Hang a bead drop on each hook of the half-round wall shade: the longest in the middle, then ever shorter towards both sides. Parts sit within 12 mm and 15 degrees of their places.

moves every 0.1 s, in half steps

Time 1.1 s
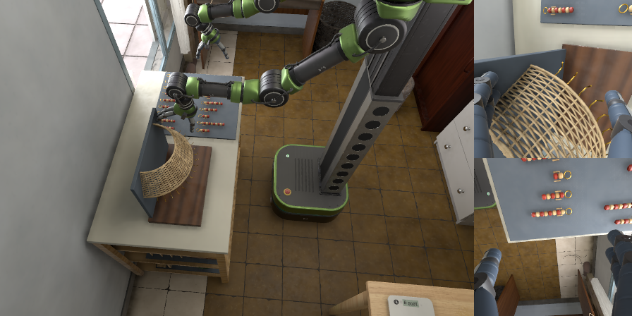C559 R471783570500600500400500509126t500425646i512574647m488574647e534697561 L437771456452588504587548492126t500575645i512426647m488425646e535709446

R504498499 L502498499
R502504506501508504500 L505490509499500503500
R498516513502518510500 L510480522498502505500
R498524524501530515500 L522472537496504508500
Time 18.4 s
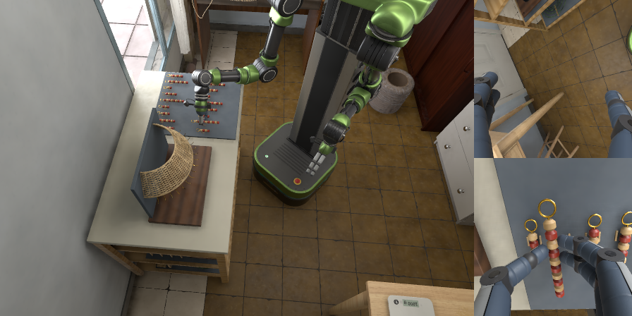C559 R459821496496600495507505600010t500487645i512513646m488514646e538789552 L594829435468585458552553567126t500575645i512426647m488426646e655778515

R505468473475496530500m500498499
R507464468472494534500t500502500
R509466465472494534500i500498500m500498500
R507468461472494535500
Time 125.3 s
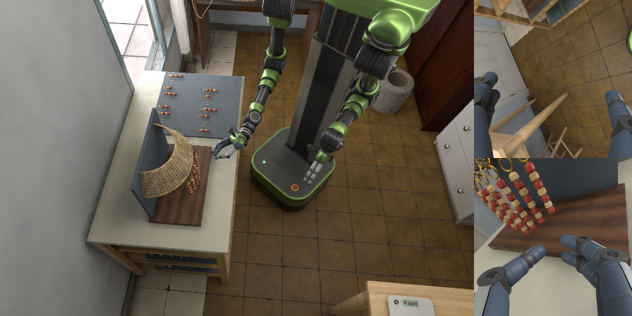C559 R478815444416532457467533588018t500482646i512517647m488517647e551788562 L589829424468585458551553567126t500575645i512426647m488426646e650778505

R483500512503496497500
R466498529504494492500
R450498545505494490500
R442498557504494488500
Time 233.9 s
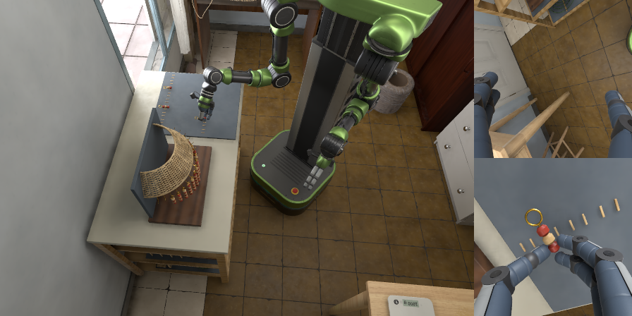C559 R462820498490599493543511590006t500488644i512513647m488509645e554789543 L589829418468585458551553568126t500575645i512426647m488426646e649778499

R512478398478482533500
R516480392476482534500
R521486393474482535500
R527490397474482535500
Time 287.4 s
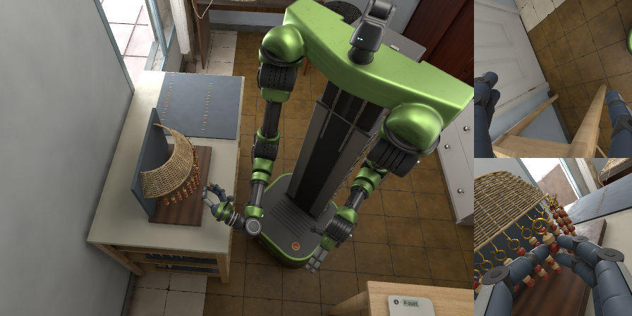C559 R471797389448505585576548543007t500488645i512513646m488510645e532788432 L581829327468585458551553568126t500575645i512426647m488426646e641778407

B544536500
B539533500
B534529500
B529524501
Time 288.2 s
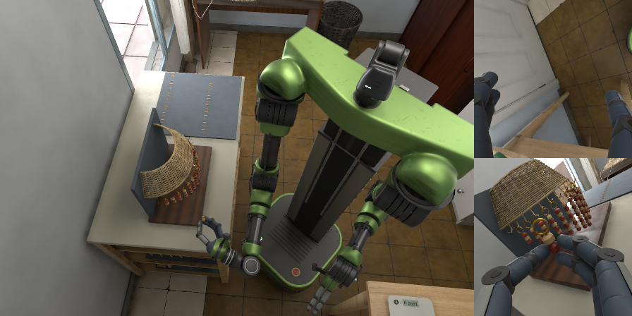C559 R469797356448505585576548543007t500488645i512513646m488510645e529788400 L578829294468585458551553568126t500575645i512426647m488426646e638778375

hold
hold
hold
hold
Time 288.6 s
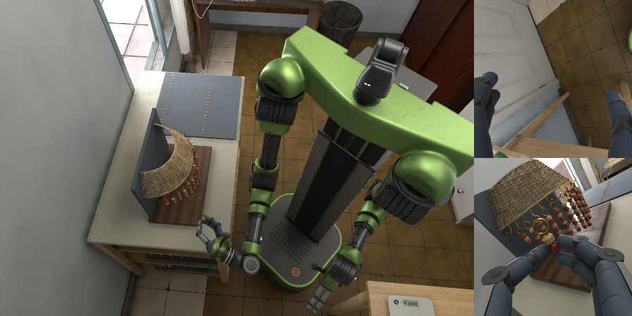C559 R468797357448505585576548543007t500488645i512513646m488510645e529788399 L578829295468585458551553567126t500575645i512426647m488426646e638778375

R465498502500508500500
R426496507499516498500
R390494512497524497500
R375494513496528495500
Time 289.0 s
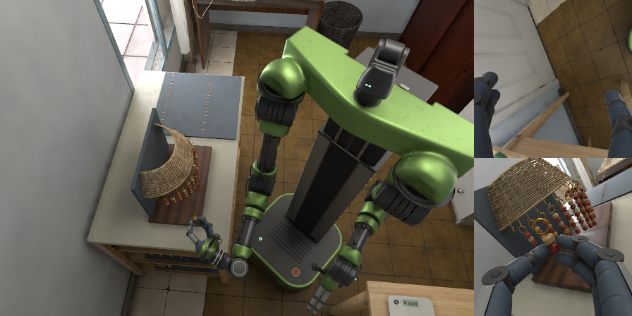C559 R458796357456506589580548537007t500488645i512513646m488510645e525786394 L578829294468585458551553568126t500575645i512426647m488426646e638778375

R368492516496528495500
R370490517496528495500
R379488518496524495500
R393486517496520495500t500503499i500498500
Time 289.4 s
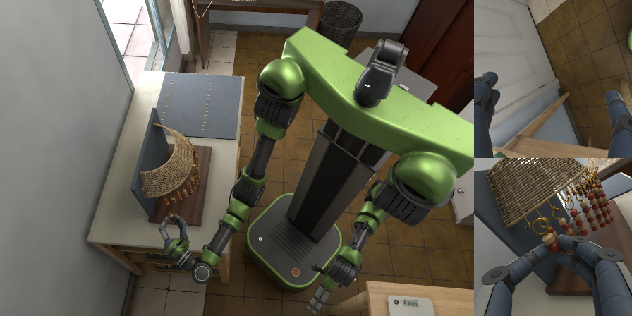C559 R437795359471508595586546522007t500488645i512513646m488510645e510780381 L578829294468585458551553568126t500575645i512426647m488426646e638778375

R433490514
R469494507
hold
hold
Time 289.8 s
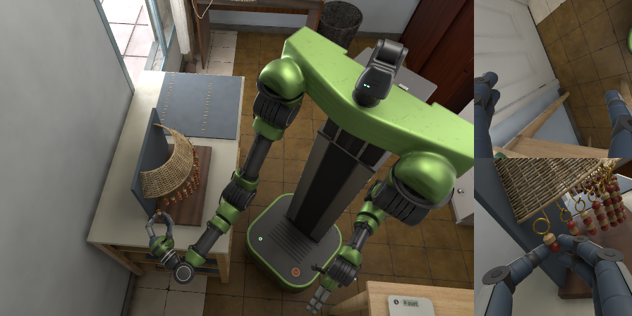C559 R426794361478510597588544515006t500489645i512514647m488510645e504776377 L578829294468585458551553567126t500575645i512426647m488426646e638778375

R503498501
R501500504500500500500
R501502515501500497500
R501502527502500495500
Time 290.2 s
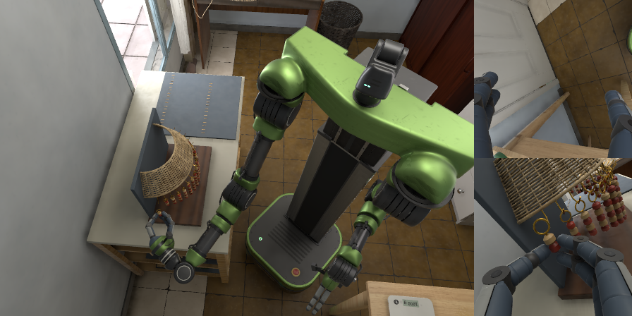C559 R426794362478510597588544516006t500489645i512514647m488510645e504776378 L578829294468585458551553568126t500575645i512426647m488426646e638778375

R500504534
R498504537
R497506533
R495508527
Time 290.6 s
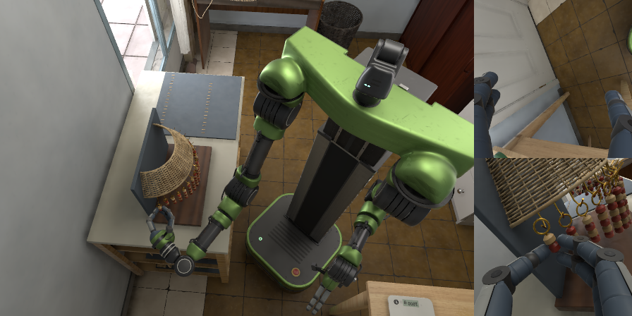C559 R425795368478510597589542516006t500489645i512514647m488510645e506779383 L578829294468585458551553567126t500575645i512426647m488426646e638778375

R495510523
R497512520
R497514516
R500512511
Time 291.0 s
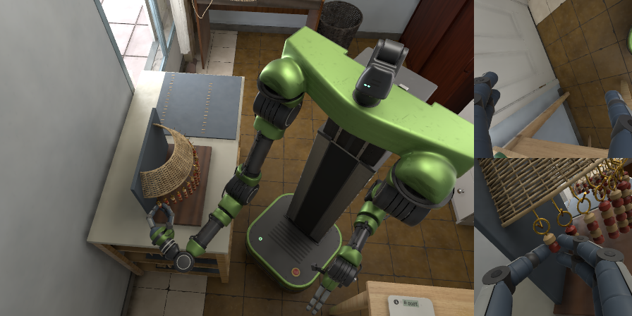C559 R424797371478509597589542516006t500489645i512514647m488510645e506780385 L578829294468585458551553568126t500575645i512426647m488426646e638778375

R500508506
hold
hold
Rt500501500i500496499
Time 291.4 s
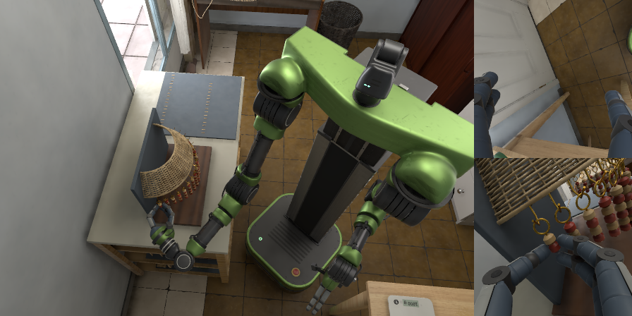C559 R424799372478509597589542516006t500489645i512514647m488510645e506780385 L578829294468585458551553567126t500575645i512426647m488426646e638778375

hold
hold
hold
R503498503
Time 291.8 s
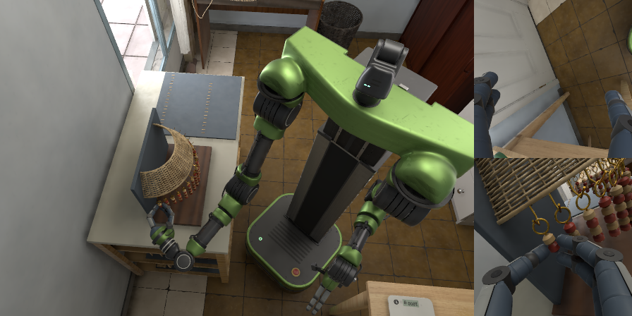C559 R424799372478509597589542516007t500488645i512513647m488510645e506780385 L578829294468585458551553567126t500575645i512426647m488426646e638778375

hold
hold
hold
R502498499t500502499i500498499
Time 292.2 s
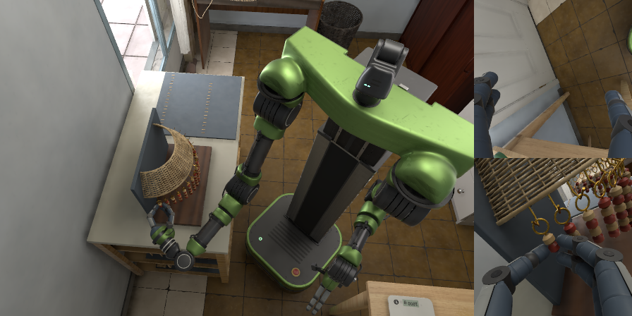C559 R424798372478510597589542516007t500488645i512513647m488510645e506780385 L578829294468585458551553567126t500575645i512426647m488426646e638778375

R502498495t500501500i500499500
R505498485t500499500i500501500m500501500
R508498474t500497500i500502500m500503500
R512498455t500496500i500504500m500504500
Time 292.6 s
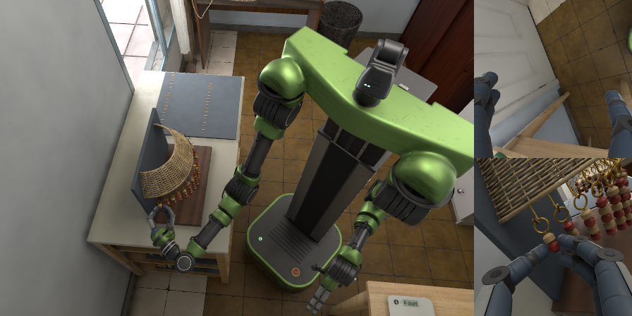C559 R425798370478509597589542516009t500487645i512514647m488511645e506779383 L578829294468585458551553567126t500575645i512426647m488426646e638778375

R519498436t500495500i500505500m500505500
R539498420t500488500i500511500m500513501
R560498413t500481500i500518499m500521501
R573498419t500475500i500524499m500527501
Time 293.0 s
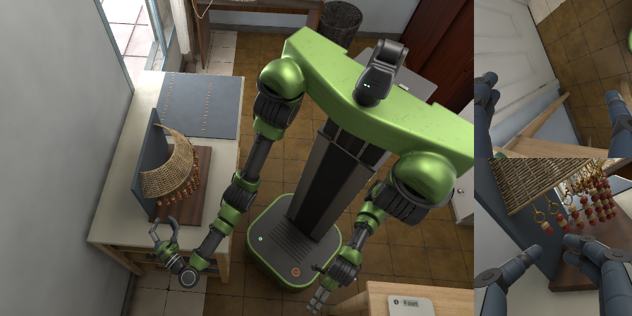C559 R431798356478509597589542517031t500475645i512524647m488523646e505774374 L578829294468585458551553568126t500575645i512426647m488426646e638778375

R570498430t500473500i500527500m500529501
R548498457t500473500i500527500m500528500
Rm500518500
hold
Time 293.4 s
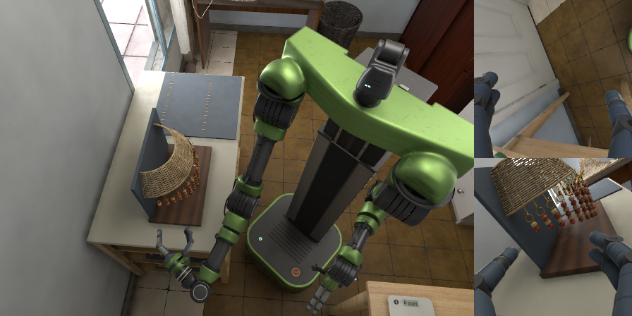C559 R441798347478509597589542517093t500444646i512555647m488555647e507771367 L578829294468585458551553568126t500575645i512426647m488426646e638778375

hold
hold
hold
hold
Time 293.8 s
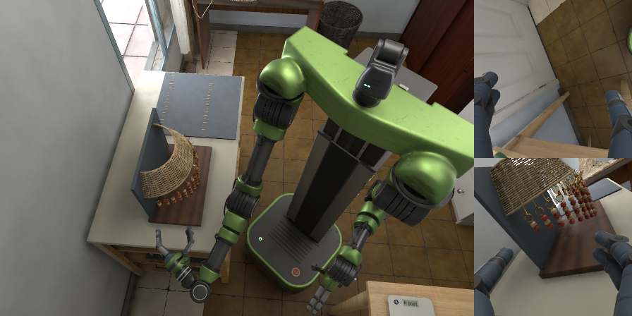C559 R440798347478509597589542516100t500441646i512558647m488557647e507771367 L578829294468585458551553568126t500575645i512426647m488426646e638778375

hold
hold
hold
hold
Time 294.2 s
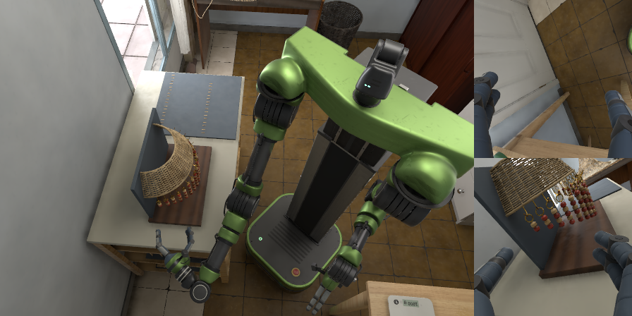C559 R440798347478509597589542516100t500441646i512558647m488557647e507771367 L578829294468585458551553568126t500575645i512426647m488426646e638778375

hold
hold
hold
hold
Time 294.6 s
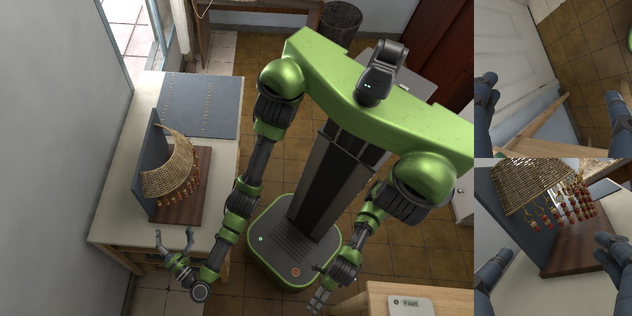C559 R440798347478509597589542516100t500441646i512558647m488557647e507771367 L578829294468585458551553568126t500575645i512426647m488426646e638778375

hold
hold
hold
hold
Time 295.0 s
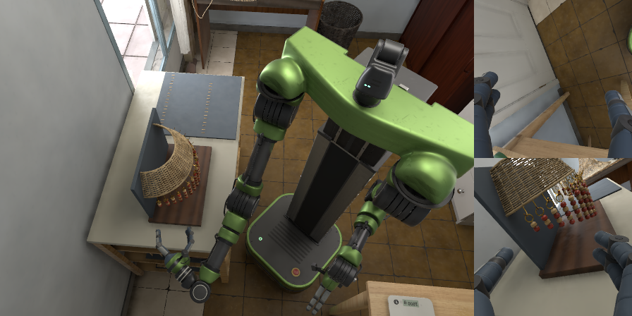C559 R440798347478509597589542516100t500441646i512558647m488557647e507771367 L578829294468585458551553568126t500575645i512426647m488426646e638778375

hold
hold
hold
hold
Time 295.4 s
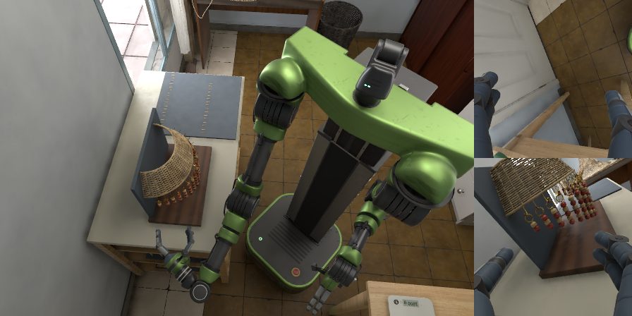C559 R440798347478509597589542516100t500441646i512558647m488557647e507771367 L578829294468585458551553568126t500575645i512426647m488426646e638778375

done
